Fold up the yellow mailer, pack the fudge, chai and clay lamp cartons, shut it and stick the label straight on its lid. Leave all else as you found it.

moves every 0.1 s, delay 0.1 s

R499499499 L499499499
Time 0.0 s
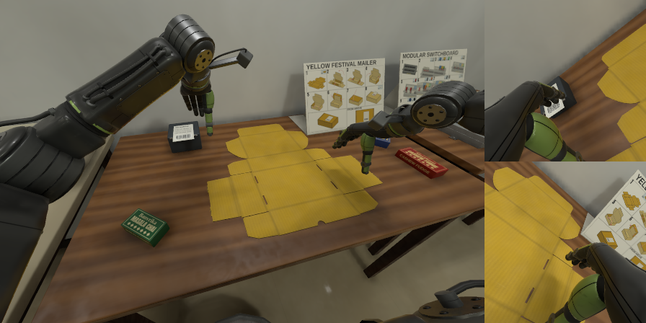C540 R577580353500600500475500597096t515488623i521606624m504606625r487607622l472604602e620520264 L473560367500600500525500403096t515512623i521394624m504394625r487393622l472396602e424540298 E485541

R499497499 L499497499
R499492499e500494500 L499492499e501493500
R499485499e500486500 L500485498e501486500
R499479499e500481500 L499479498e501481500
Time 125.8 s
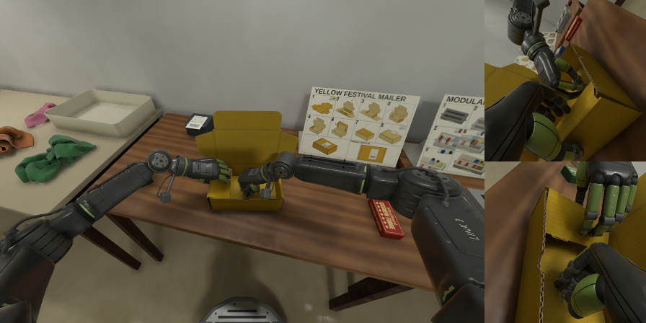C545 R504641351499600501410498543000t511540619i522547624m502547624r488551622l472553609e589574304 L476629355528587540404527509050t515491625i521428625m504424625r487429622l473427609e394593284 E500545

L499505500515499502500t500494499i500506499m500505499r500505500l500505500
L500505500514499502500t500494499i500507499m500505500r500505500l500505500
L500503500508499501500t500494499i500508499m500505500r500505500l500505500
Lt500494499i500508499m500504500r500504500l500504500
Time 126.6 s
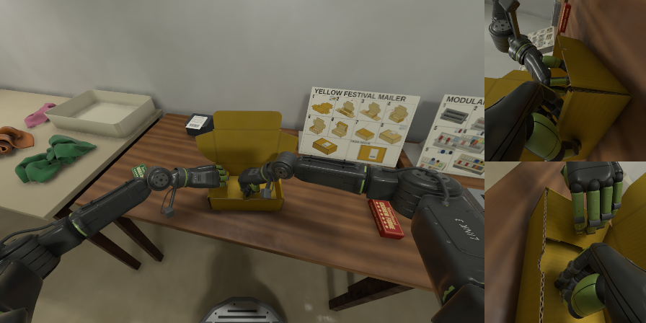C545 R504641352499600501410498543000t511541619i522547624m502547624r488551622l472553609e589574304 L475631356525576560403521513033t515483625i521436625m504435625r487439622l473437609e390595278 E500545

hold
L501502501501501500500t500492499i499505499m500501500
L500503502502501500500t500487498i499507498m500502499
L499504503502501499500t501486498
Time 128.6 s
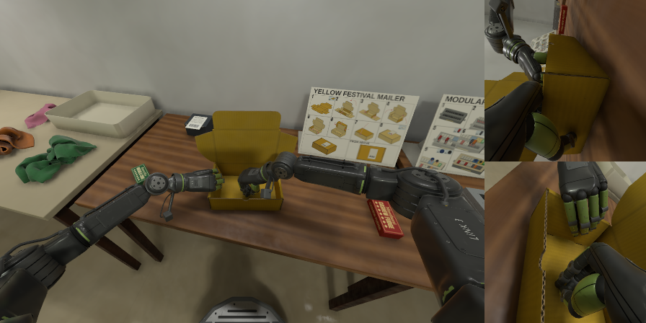C545 R503641352499600502410498543000t511541619i521548625m502549624r487551622l472553609e589574305 L473637359530569566405524518017t513473623i521439626m504441626r487444623l472445609e392600275 E500545

Rm499505503 L494518501497496506500
L494516501497494507500
Rt498500501 L494516501498494507500e497493504
Rm499504503 L493516501498496505500e498495502
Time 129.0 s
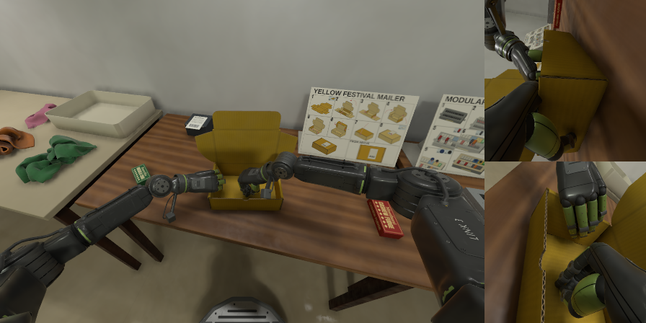C545 R503641352499600502410498543000t511541620i521548625m502549624r487551622l472553609e588574305 L473638359521571567402518512018t513473623i521439626m504441626r487444623l473445609e391598277 E500545

hold
Rt499500500
hold
Lt503488498m501505498
Lt505476492i499520492m501508495r501507497l500501500
L492514501t507463484i499528488m501512494r501509496
Lt507463483l500502499
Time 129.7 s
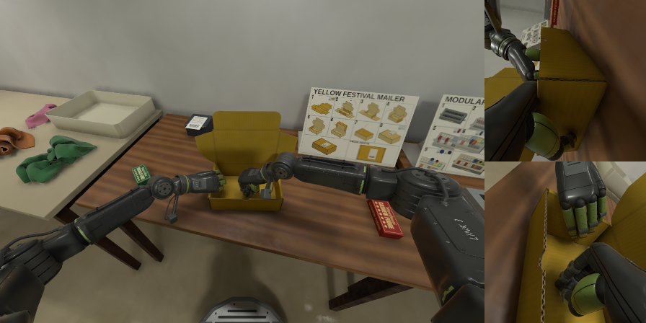C545 R503642352499600502410498543000t510541620i521548625m502549624r487551622l472553609e588575305 L473638359520571568402517512018t513473623i521439626m504441626r487444623l473445609e390597277 E500545

hold
hold
hold
hold
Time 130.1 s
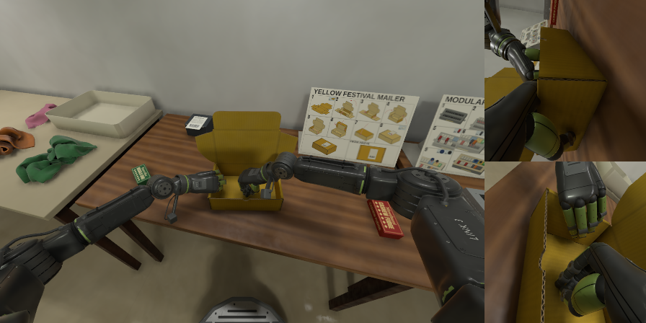C545 R503642352499600502410498543000t510541620i521548625m502549624r487551622l472553609e589575305 L473638359520571567402516512016t512471623i519439626m504441625r487444623l472446609e390597277 E500545

hold
hold
L492506501498501499500t507467486i501526489l501501500
L492499501498503497500t506474490i501522491m500509496r501507497
L492499501499504496500t505480493i501518493m500507497
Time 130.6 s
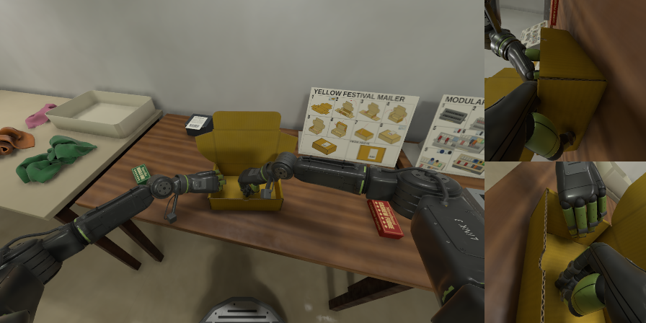C545 R503642352499600502410498543000t510541620i521548624m502549624r487551622l472553609e589575305 L473638358521572567402517513015t513471623i519440626m504441625r487444623l472445609e390597277 E500545

L493502501500503495500t503484495i501514495m500505498r501505498
L495508500500502496500t502487496i499512495m500503498
L495514500500500499500t501488497i499510496m500503499
L495516500500498502500t502489498i499509497m500502499r500504498
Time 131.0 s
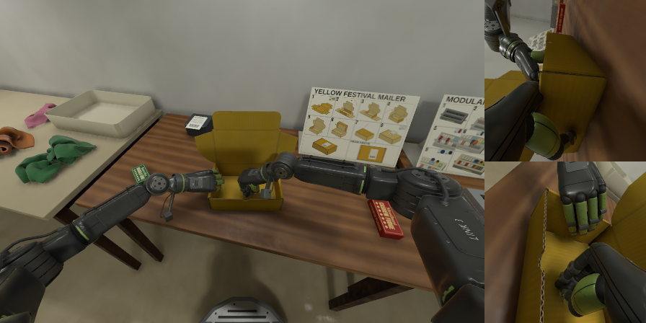C545 R503642352499600502410498543000t510541620i521548624m502549624r488551622l472553609e589575305 L472638359528571565404523517013t514471623i521443626m504443625r487445622l472445609e391599276 E500545

L496516500500497505500t503490498i500510497m501503499l500502500
L496517501500496506500t503491498
L496517501500495505500t503492498r501504498e498497502
L496517500500496504500i499510496
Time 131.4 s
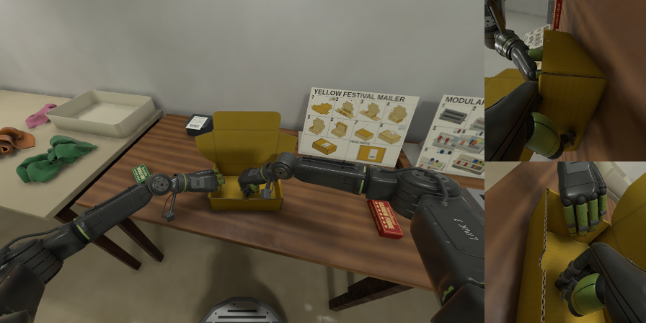C545 R504642352499600502410498543000t510541620i521548624m502549624r488551622l472553609e589575305 L472638359522572566402518513014t513471623i521442626m504442625r487444622l472445610e390596278 E500545

Lt503493498
hold
hold
L495515500t503488497i499512496m500504498r501503499
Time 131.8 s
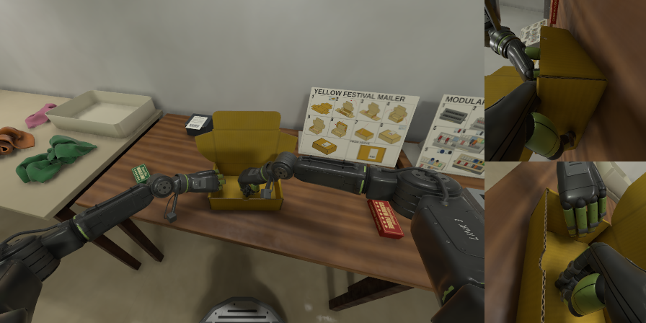C545 R503641352499600502410498543000t510541620i521548624m502549624r488551622l472553609e589574305 L472638359519573566402516511013t513470623i520442626m504442625r487444622l472445610e390595278 E500545

L495514500t505475491i499519492m500508496r501505498
Lt507465485i499524489m500511495r501506497l501502499
Rt499501500 Lt507465484
Lt507462482i498529487m501515494l501504499
Ll502503499
hold
Ll502503499
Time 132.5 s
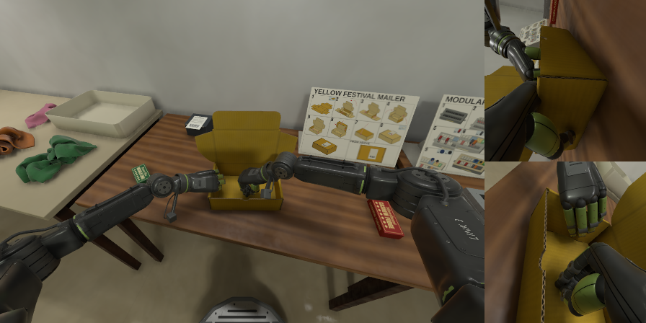C545 R503641352499600502410498543000t510541620i521548624m502549624r488551622l472553609e589574305 L472638359519573566402516511010t513469623i522444626m505444625r487444621l472445610e390595278 E500545

hold
hold
hold
L495507500500502499500t506469487i498523490m499511495r501504498l501503499
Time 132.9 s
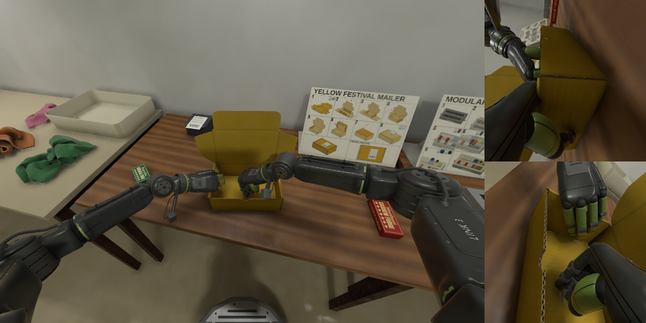C545 R504641352499600502410498543000t510541620i521548624m502549624r488551622l472553609e589574305 L472638359519573566402516510010t513469623i522445626m505445625r487445621l472445610e390595278 E500545

L495500500501504497500t505475491i498519492m499509496r501503499l501502499
L495500500501504496500t504479493i499515494m500506497r500502499
L495501501502504495500t504482495i500513495m501505498r500501500
L495507500502504495500t503484495i500511495m500504498
